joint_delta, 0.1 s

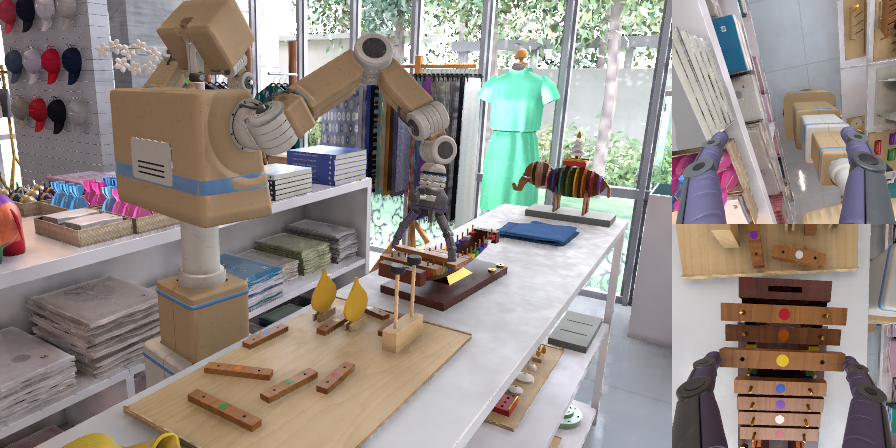R joints 126 10 130 106 31 32 60, 274 -516 117, -19 -1 -98, -6 100 1, 126, tips 0 -79 144, 0 75 146. L joints 130 35 -104 118 -84 33 -99, 332 240 255, 0 0 -100, 0 -100 0, 126, tips 0 75 146, 0 -74 147. Torso joints 564. Base. Camera -756 -1220 498, 70 67 -25, 69 -72 1

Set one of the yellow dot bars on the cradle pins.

R494501502501500493500497t500513505i500482505 L499500500501501499501500 B500500500
